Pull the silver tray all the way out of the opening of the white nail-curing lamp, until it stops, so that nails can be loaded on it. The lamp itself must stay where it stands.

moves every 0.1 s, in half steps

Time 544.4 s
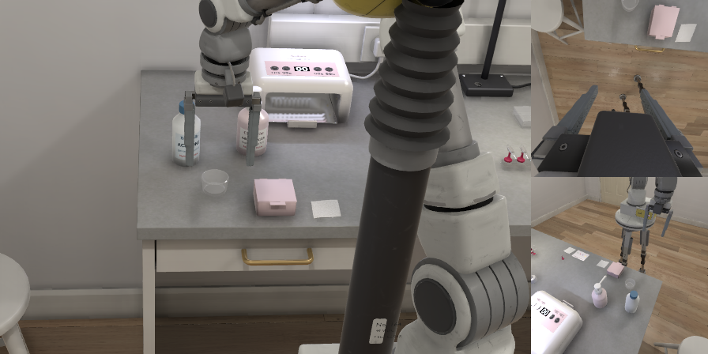C535 R494688532500600500599500510080e541584473

hold
R510500513502500501500
R522498534504500500500
R538496563508500501500
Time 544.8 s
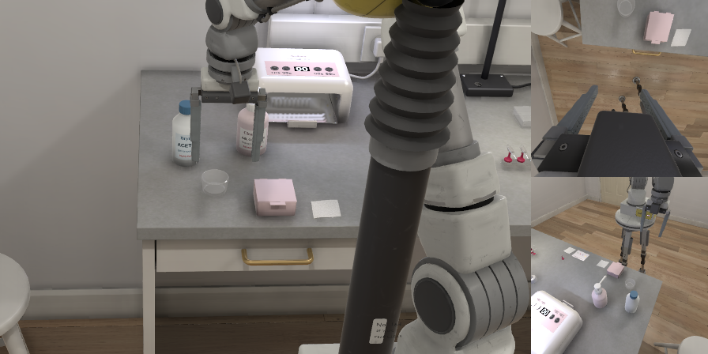C535 R497687536500600502599500510080e542584474

R550496586513500501500
R558498600514500502500
R559500603514500502500
R560504606515502500500
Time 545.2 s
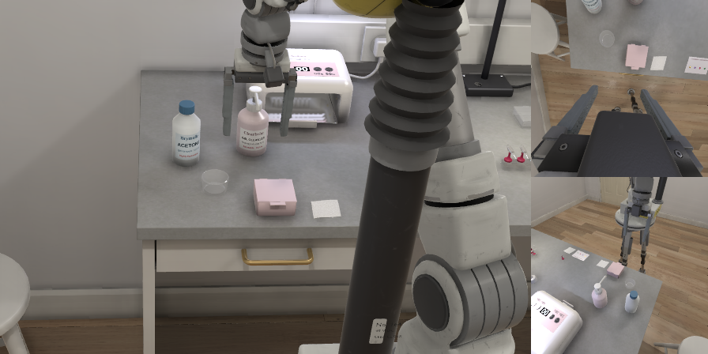C535 R509687557499599512599500510080e545586480

R557506604515502500500
R554512605515500500500
R553516607514500502500
R551520606514500502500
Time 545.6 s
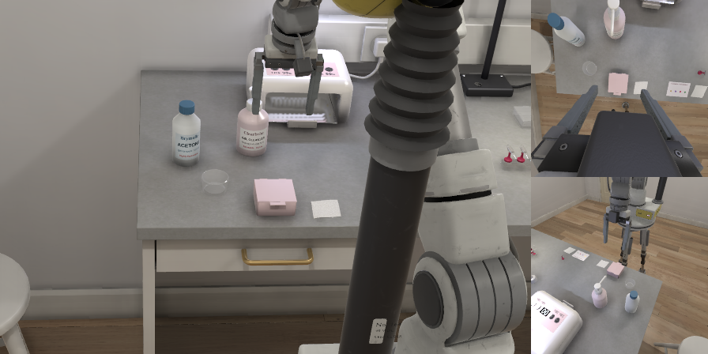C535 R520690579498598521600500510080e547592490

R549524607514500502500
R545530605515500500500
R541534606517502501500
R537542604517502501500
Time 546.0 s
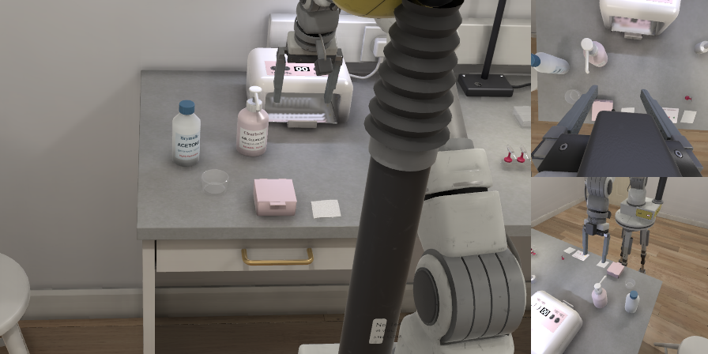C535 R529696601497595531600500509080e550603503

R531550602514500502500
R525560601514500502500
R518564598516500503500
R510564585515500500500
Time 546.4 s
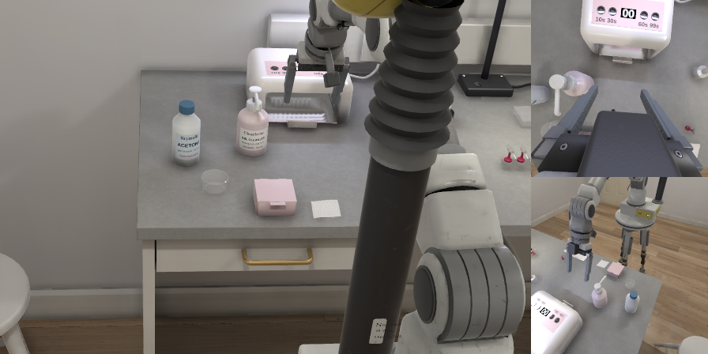C535 R535709622496591540600500509080e552620515

R505560568513500501500
R500550550511500500500
R499540537508500501500
R497524523506500501500
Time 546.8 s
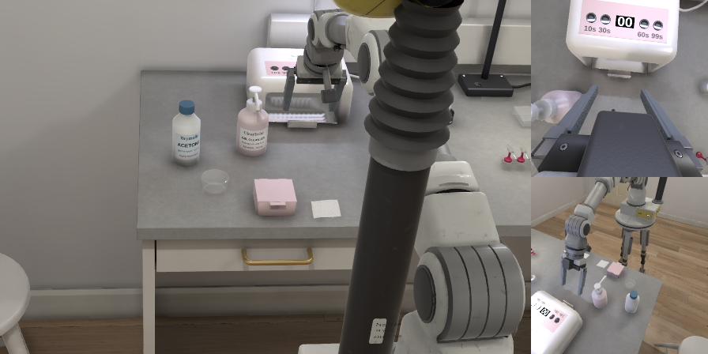C535 R535718631496589546600500509080e552636522

hold
hold
hold
hold
R497514507504500500500
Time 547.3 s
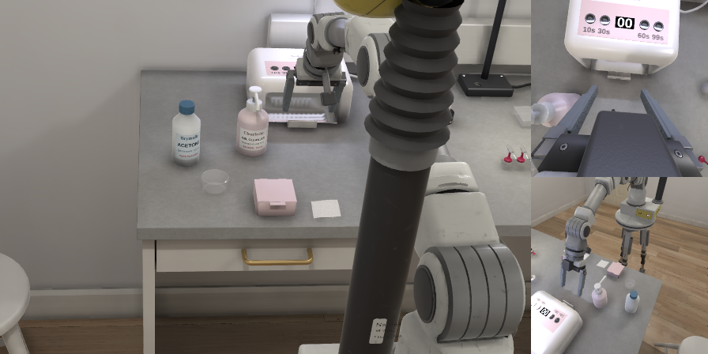C535 R535719632496588547600500509080e552637522

R497532516510500502500
R495548526514500502500
R496554533517500501500
R495550535517500501500
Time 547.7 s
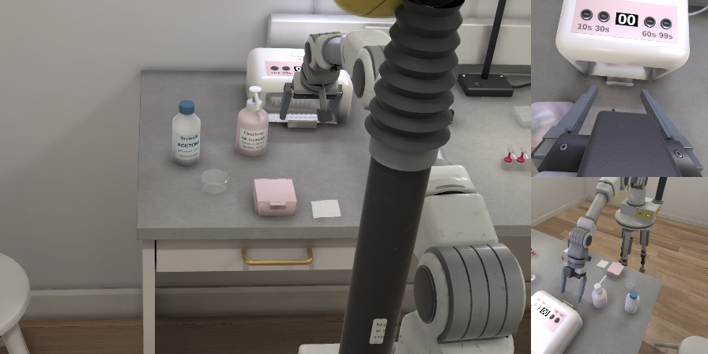C535 R534728637495584555600500509080e551644524

R498538530514500502500
R499524522511500500500
R498516514506500501500
R499506508
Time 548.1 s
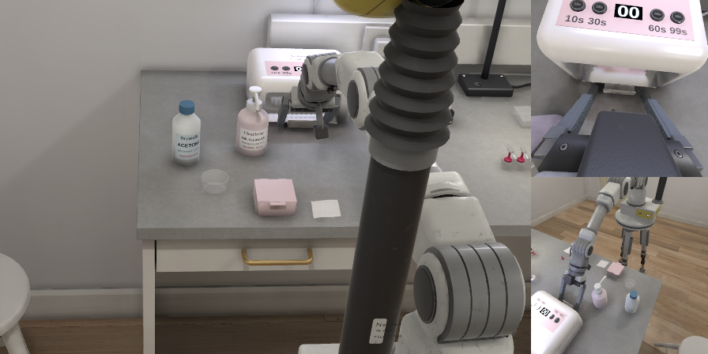C535 R533734642495579561600500509080e550652525

hold
hold
R500502500500500500497
hold
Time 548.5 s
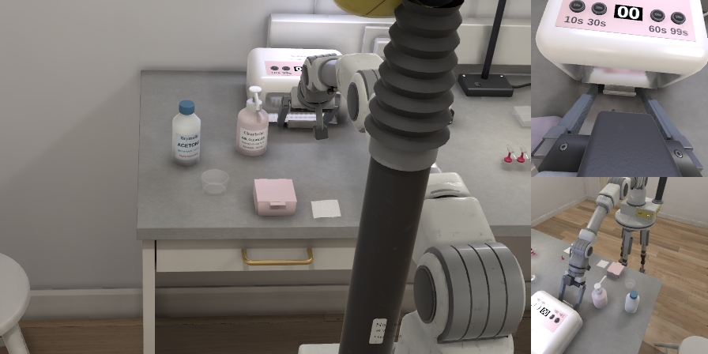C535 R533734642494579561600500509079e551652525

hold
R500500500500500500497
hold
R500500500500500500497
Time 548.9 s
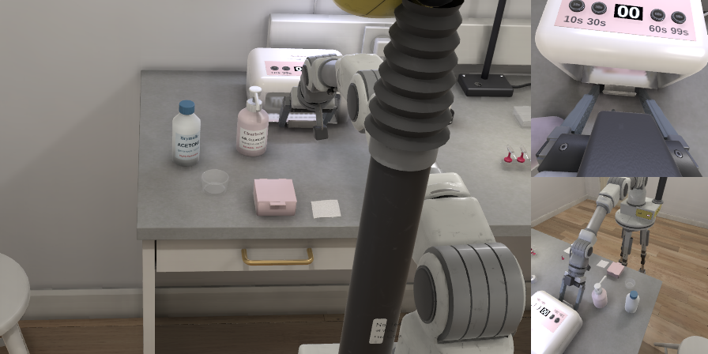C535 R533734642494579561600500509074e551652525

hold
R500500500500500500497
hold
R500500500500500500497
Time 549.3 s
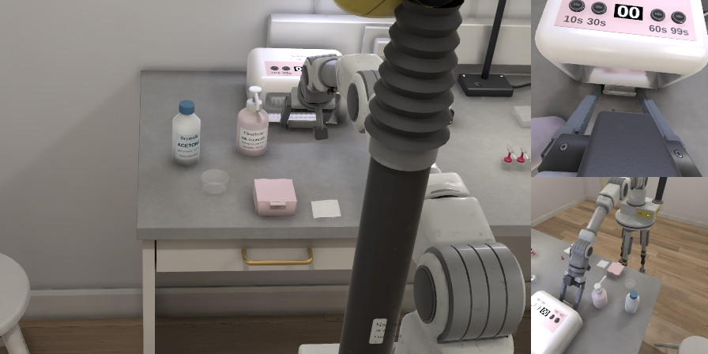C535 R533734642494579561600500509068e551652525

hold
R500500500500500500497
hold
R498500499500500500497
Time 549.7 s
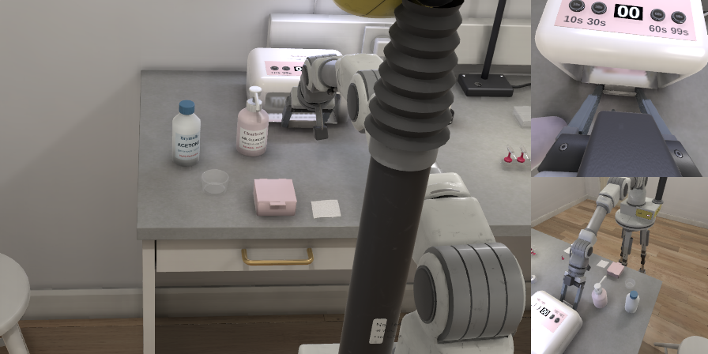C535 R533734642494579561600500509062e551652525

hold
R498500499500500500497
hold
hold
R499500497
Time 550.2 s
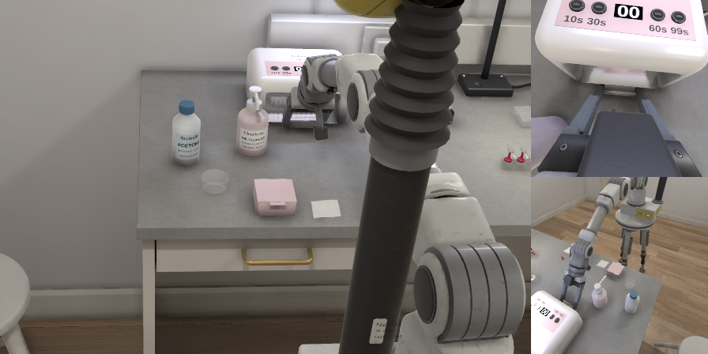C535 R533734642495579561600500509060e550652525

R501500487
R501500474
R503500458
R505500445
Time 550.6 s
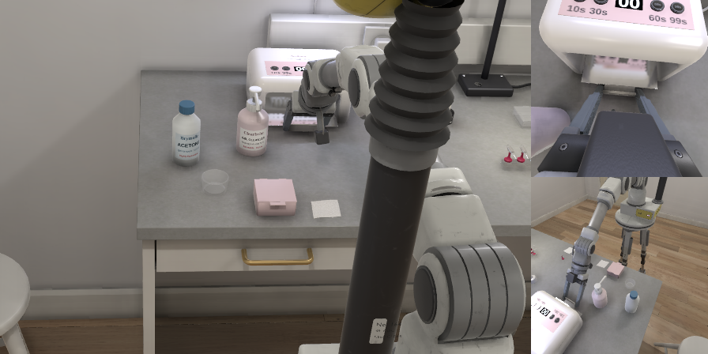C535 R534734637494579561600500509060e550644523

R505500439
R503500438
R504500441
R504500447
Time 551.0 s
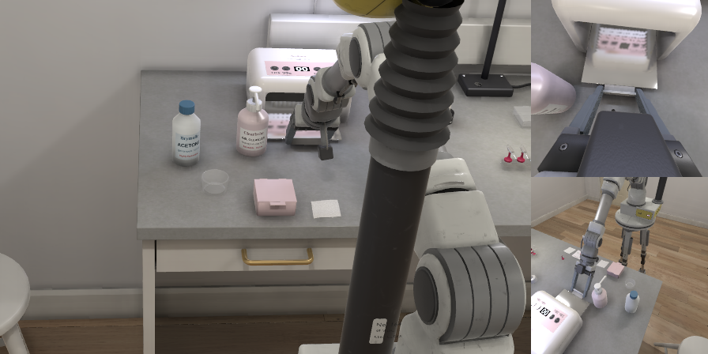C535 R535734625494579562600500509060e548631519

R502500455
R503500464
R502500475
R501500483
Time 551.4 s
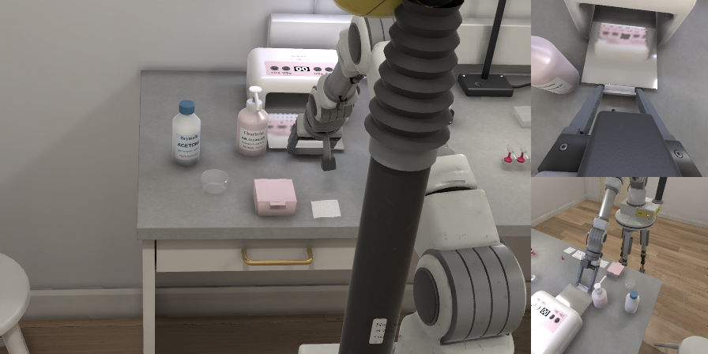C535 R536734617494579561600500509060e547625516

hold
hold
R501500498
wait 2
R501500498500500500520
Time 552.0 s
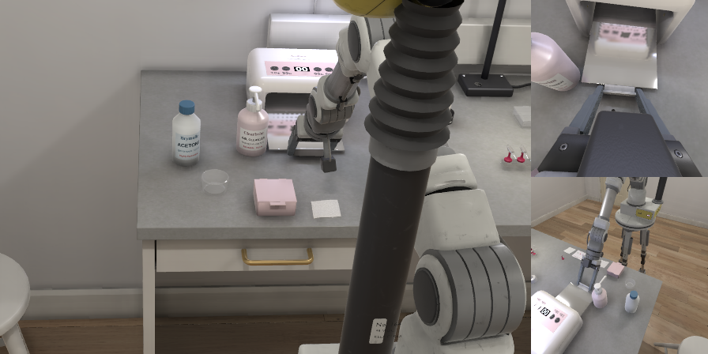C535 R536734616494579561600500509060e547624516

hold
hold
hold
R501492494
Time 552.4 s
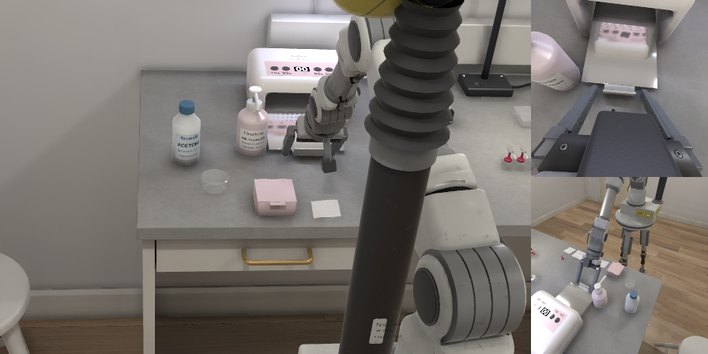C535 R536734616494579561600500509080e547624516

R501478483
R503458469
R504442456
R506432448
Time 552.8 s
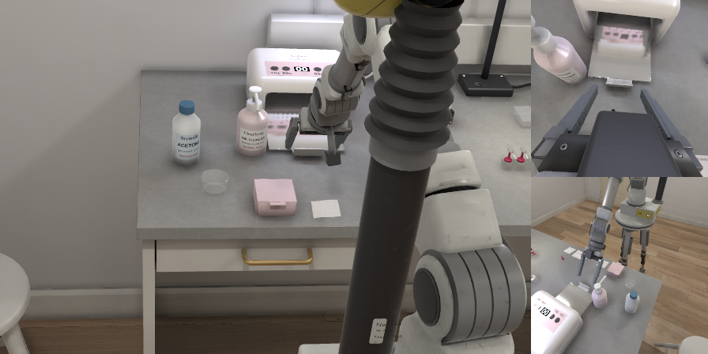C535 R536724608494579562600500509080e547615511

R503434449
R502444455
R503454464
R503470477
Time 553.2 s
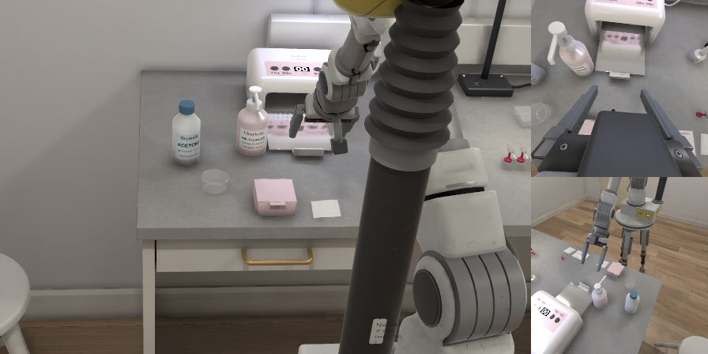C535 R537713600494579561600500509080e547603502

R502486490
hold
hold
hold
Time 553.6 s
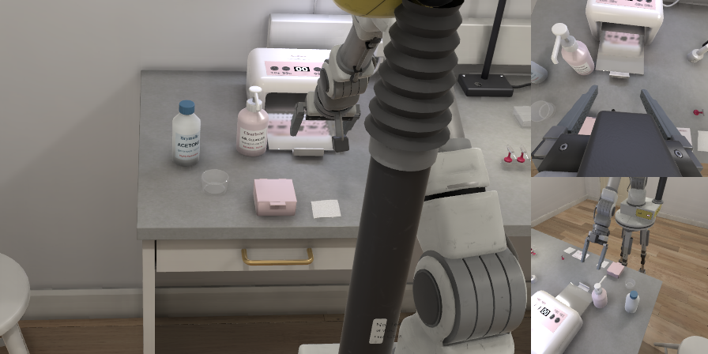C535 R537712599494579561600500509080e548601500

hold
hold
hold
hold
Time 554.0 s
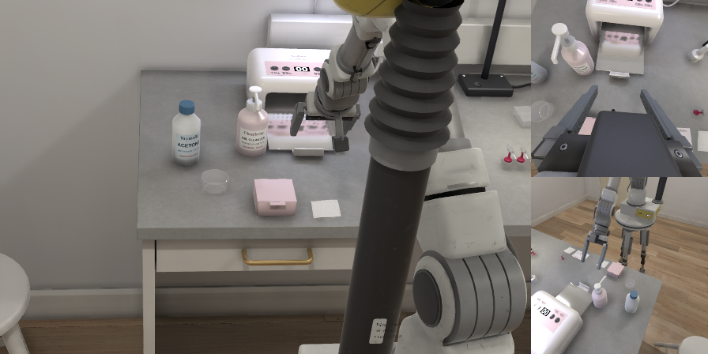C535 R537712599494579561600500509080e548601500

hold
hold
hold
hold
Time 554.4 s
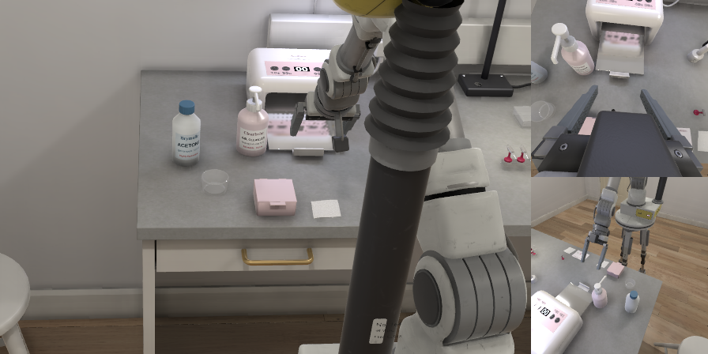C535 R537712599494579561600500509080e548601500

hold
hold
hold
hold
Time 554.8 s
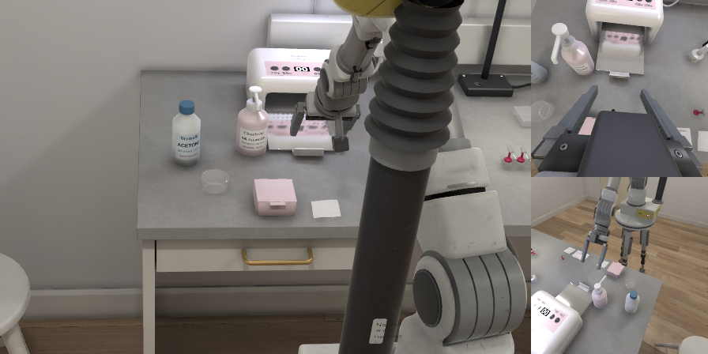C535 R537712599494579561600500509080e548601500

done
